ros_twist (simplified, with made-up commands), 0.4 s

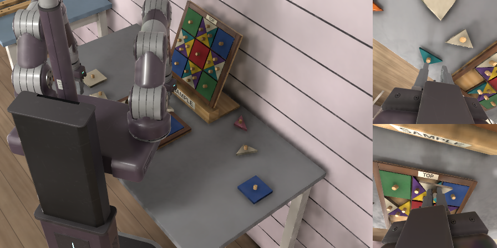R 441 -106 78, 0 -1 -100, -24 -97 1, 13. L 410 261 75, 0 -1 -100, -7 -100 1, 32. Base. Camera -965 -590 1389, 69 19 -69, 28 -96 1

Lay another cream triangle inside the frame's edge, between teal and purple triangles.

right_twist: {linear: {x: 0.023, y: 0.054, z: -0.039}, angular: {x: 0.00, y: 0.02, z: 0.07}}
right_gripper: {position: 0.000}
left_twist: {linear: {x: 0.000, y: 0.035, z: -0.048}, angular: {x: 0.01, y: 0.01, z: 0.01}}
left_gripper: {position: 0.032}
cmd_vel: {linear: {x: 0.000, y: 0.000}, angular: {z: 0.000}}
